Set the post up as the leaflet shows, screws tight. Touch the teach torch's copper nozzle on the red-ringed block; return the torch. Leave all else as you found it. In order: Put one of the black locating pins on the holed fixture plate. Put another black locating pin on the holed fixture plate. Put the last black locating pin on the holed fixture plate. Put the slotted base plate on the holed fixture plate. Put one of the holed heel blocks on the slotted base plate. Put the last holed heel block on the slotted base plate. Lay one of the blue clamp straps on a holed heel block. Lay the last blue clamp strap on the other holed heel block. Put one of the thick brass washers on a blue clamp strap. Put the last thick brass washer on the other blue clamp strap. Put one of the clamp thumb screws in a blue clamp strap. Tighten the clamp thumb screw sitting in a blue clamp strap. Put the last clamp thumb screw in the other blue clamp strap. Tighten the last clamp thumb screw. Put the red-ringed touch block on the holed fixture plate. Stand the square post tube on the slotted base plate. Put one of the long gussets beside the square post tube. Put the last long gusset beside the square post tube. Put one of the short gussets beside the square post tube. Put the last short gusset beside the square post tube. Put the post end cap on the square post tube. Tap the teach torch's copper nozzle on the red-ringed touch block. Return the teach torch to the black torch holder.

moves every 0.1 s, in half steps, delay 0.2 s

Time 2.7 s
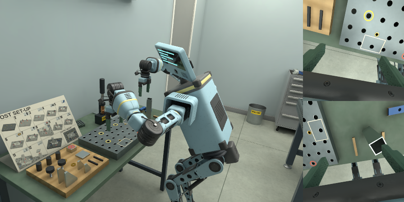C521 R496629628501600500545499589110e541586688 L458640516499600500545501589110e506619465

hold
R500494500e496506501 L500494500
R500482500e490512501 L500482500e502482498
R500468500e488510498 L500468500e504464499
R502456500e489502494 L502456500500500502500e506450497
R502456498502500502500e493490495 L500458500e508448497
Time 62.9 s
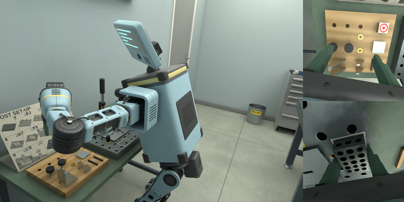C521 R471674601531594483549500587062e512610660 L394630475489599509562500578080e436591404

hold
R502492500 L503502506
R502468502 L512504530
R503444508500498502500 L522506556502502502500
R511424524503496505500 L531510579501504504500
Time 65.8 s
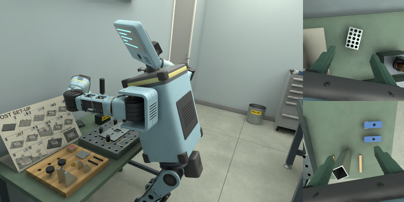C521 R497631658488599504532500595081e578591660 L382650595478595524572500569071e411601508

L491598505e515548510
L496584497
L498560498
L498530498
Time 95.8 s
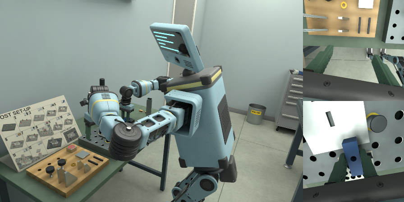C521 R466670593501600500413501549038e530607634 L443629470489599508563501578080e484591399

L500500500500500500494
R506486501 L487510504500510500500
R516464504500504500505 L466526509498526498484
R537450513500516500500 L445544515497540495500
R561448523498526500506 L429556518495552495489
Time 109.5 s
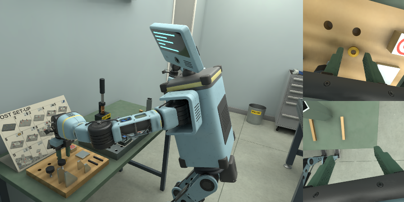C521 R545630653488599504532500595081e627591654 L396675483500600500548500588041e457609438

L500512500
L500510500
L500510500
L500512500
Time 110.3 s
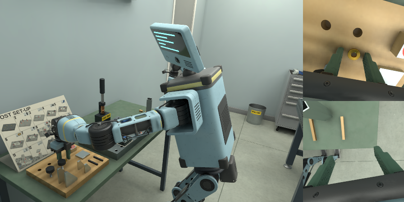C521 R545630653488599504532500595081e627591654 L396678483500600500548500588041e457610438

hold
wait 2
L500500502500500500460
hold
hold
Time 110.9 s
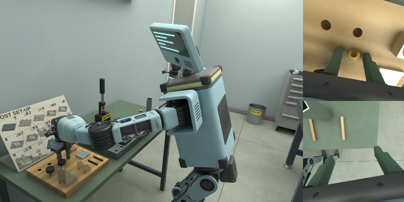C521 R545630653488599504532500595081e627591654 L396678483500600500548500588036e457610438

hold
L500500500500502500500
hold
hold
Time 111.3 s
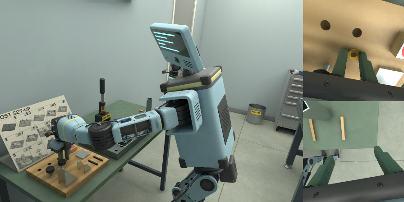C521 R545630653488599504532500595081e627591654 L396678483500600500548500588024e457610438

L500492500
L500480502
L505464507
L518452513
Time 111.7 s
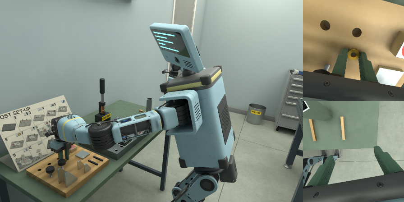C521 R545630653488599504532500595081e627591654 L396676483500600500548500588024e457609438

L540450530
L562458547
L575472559
L578486561e500494500
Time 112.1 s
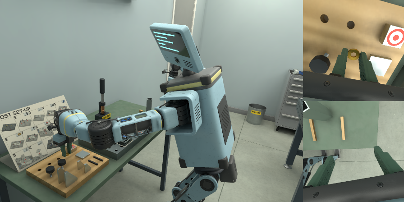C521 R545630653488599504532500595081e627591654 L402667488499600500548500588024e458606435

L580492562
L580492562
L580492562
L580490562
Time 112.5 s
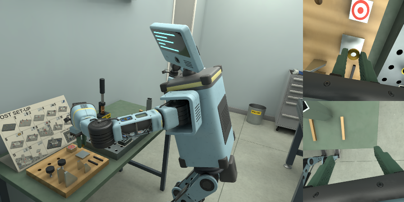C521 R545630653488599504532500595081e627591654 L421663504499600500548501588024e457606436

L578492561
L578492561e489502539
L578490561e488498545
L578490561e487502551
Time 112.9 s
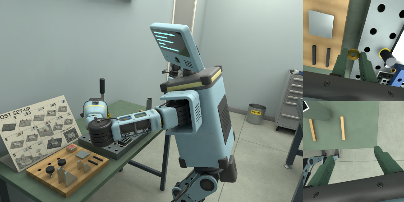C521 R545630653488599504532500595081e627591654 L437662516500600500548501588024e455607443

L580496562
L577500559
L560512547
L542524532
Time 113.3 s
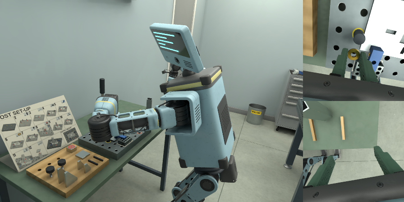C521 R545630653488599504532500595081e627591654 L456660532499600500548501588024e452609455

L520518517
L505506505
hold
hold
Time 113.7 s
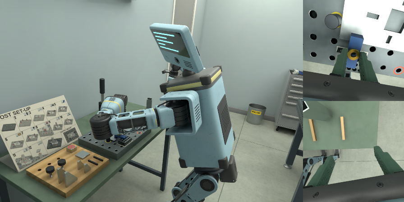C521 R545630653488599504532500595081e627591654 L461664536500600500548500588024e452612460

L500502500
L500504500
L498508500500498502500
L498510500
L500510500
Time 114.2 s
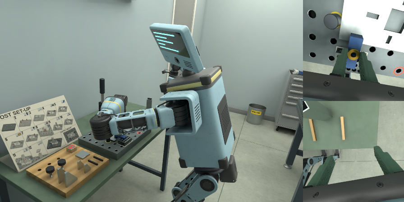C521 R545630653488599504532500595081e627591654 L461665536499600500548501588024e453612460

L500510500
L500500500
hold
hold
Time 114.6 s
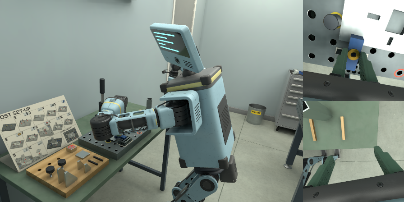C521 R545630653488599504532500595081e627591654 L461665536499600500547501588024e453612460

hold
hold
hold
L500500500500500500512
hold
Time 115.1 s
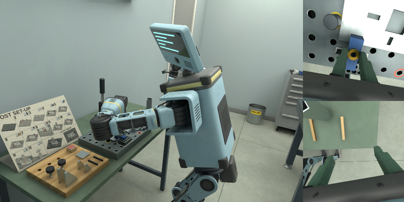C521 R545630653488599504532500595081e627591654 L461665536499600500547501588024e453612460

hold
hold
L498488498
L493466493500502500500
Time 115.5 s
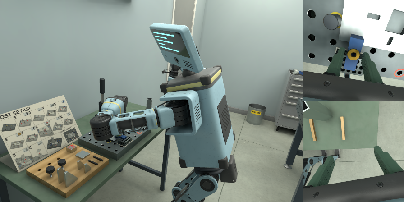C521 R545630653488599504532500595081e627591654 L461665536499600500547501588036e453612460

L481452479500504500500
L459454458500508498503
L444468440500510498504
L435486430500510500500
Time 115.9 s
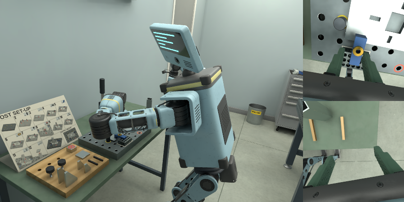C521 R545630653488599504532500595081e627591654 L455656529499600500551500586040e452608455

L433500428500512500500
L431506428500512500500e517490436
L431506430500512500505e516486442
L431506428500512500500
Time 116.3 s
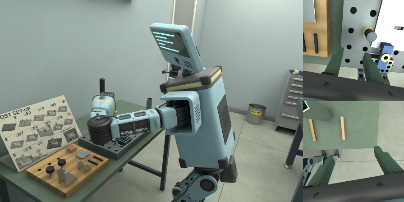C521 R545630653488599504532500595081e627591654 L442655515500600500558500582040e456605440

L434506426500512500500
L433504428500512502500
L431506428500512502504
L431506430500512500500
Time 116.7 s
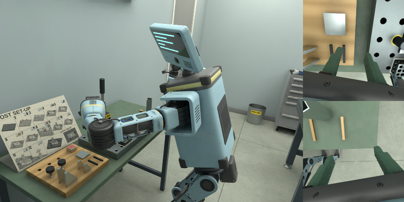C521 R545630653488599504532500595081e627591654 L428656499500600501565500576045e460604429

L431506428498512500500
L433506428498512500500e508490483
L433508428500512500504e506490489
L433510430500512502500
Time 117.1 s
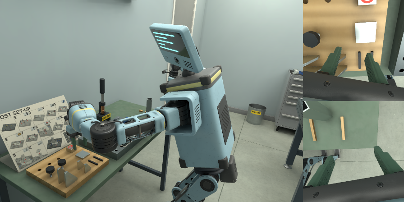C521 R545630653488599504532500595081e627591654 L413658483501600500572499569049e462603424

L440520437500512502500
L456530453500508500500
L474528472500504500500
L490514488
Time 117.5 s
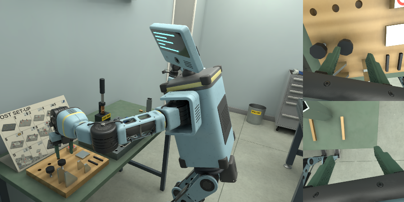C521 R545630653488599504532500595081e627591654 L401662469501600501577499563053e462603424

hold
hold
hold
L500508502500500502500
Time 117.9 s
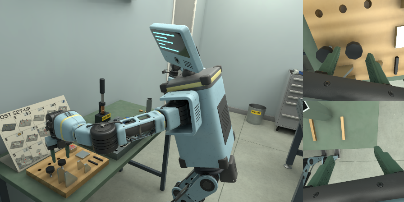C521 R545630653488599504532500595081e627591654 L399664467501600501578499563053e462604424

L502516502
L502526500
L500532500
L500530500
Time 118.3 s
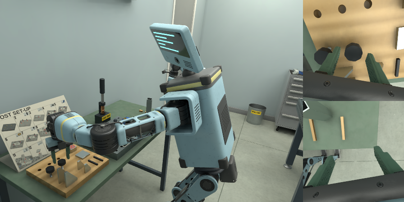C521 R545630653488599504532500595081e627591654 L399668467500600500578500563053e463605424

L500522500
L500512500
hold
hold
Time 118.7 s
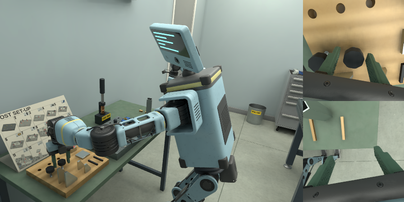C521 R545630653488599504532500595081e627591654 L399672468500600500578500563053e462607425

L500500500498500502460
L500500500498500502460
L500500500500500500460
L500500500500500500490
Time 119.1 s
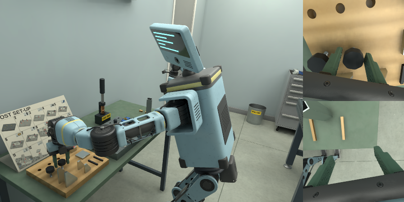C521 R545630653488599504532500595081e627591654 L399672468499600499578501563035e463607425

L500500500500500500490
L500500500500500500490
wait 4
L500492500
L500484502
L498474502
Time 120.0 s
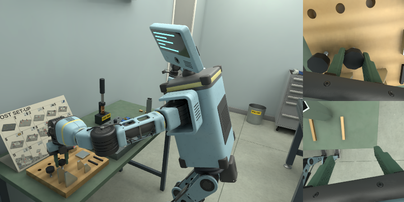C521 R545630653488599504532500595081e627591654 L399672468499600500578501563034e463607425

L500470500
L500466500
L501466504
L511470522e498484502
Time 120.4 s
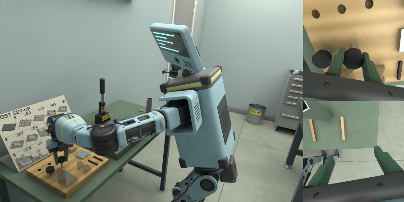C521 R545630653488599504532500595081e627591654 L399666468499600500578501563034e463605424

L524476544
L539482570
L546486587
L550488592
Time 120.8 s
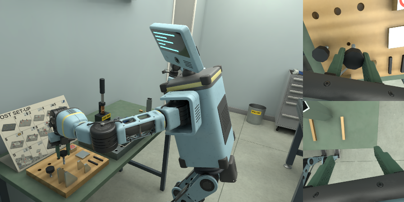C521 R545630653488599504532500595081e627591654 L404660477499600500578501563034e461603426

L549488594
L550490592e480498544
L550490592
L550490592
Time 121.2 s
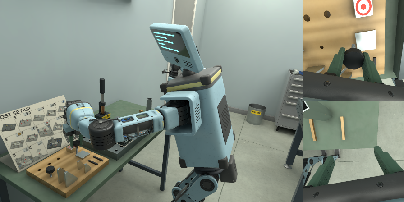C521 R545630653488599504532500595081e627591654 L413657495499600499578501563034e457604434

L549488594
L549490594
L550490592e486500569
L552490592e488496573
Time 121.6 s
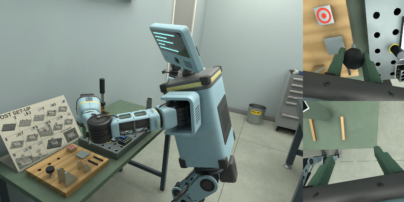C521 R545630653488599504532500595081e627591654 L424655516499600499578501563034e453605447

L551488594e491496578
L549490594e495500582
L547488593e501498583
L550490592e504498585
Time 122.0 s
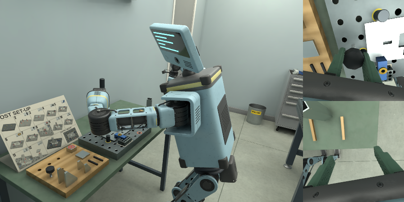C521 R545630653488599504532500595081e627591654 L435653537499600499578501563034e451604465

L550488592e510494586
L552490592e516494589
L549488594e522492590
L550492592e528494591
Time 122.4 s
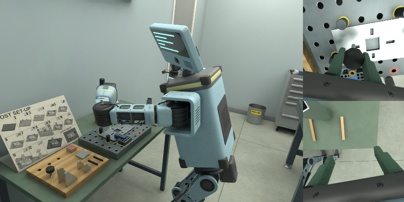C521 R545630653488599504532500595081e627591654 L447650560499600499578501563034e453603484

L550490592e534492590
L551490594e542490591
L550498590e546492587
L539512570502500500500e541500566
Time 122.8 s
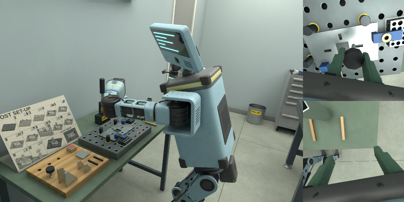C521 R545630653488599504532500595081e627591654 L458649581499600499578501563034e460601505

L526524548
L511518524
L503506506
hold
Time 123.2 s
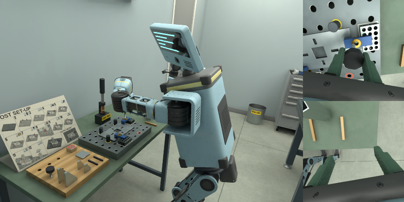C521 R545630653488599504532500595081e627591654 L464652592499600500578501563034e467602516

hold
L500500500
L498504500
L498510500498500498500
L500512500
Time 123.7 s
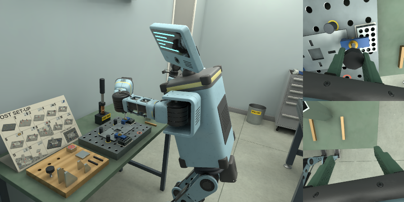C521 R545630653488599504532500595081e627591654 L463652592499600500578501563034e467602516

L500510500
L500510500
L500510500
L500510500
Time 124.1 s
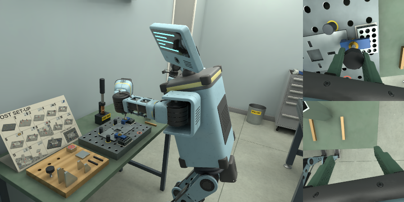C521 R545630653488599504532500595081e627591654 L463655592500600499578500563034e468604516

L500510500
L500510498
L500510498
L500510500
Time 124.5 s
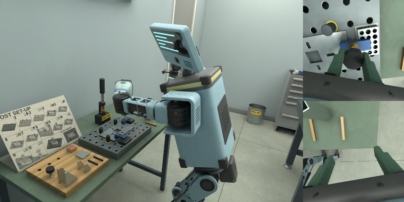C521 R545630653488599504532500595081e627591654 L463657592500600499578500563034e468605516

L500510500
L500510500
L500510500
L500510500
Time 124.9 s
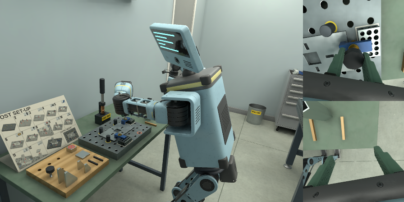C521 R545630653488599504532500595081e627591654 L463659592500600499578500563034e468606516

L500510500
L500510500
L500510500
L500510500
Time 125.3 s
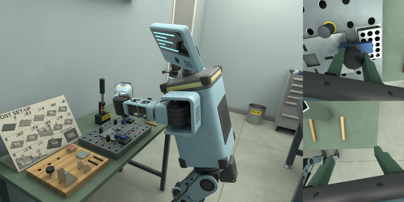C521 R545630653488599504532500595081e627591654 L463662592500600499578500563034e468607516

L500500500
hold
hold
hold
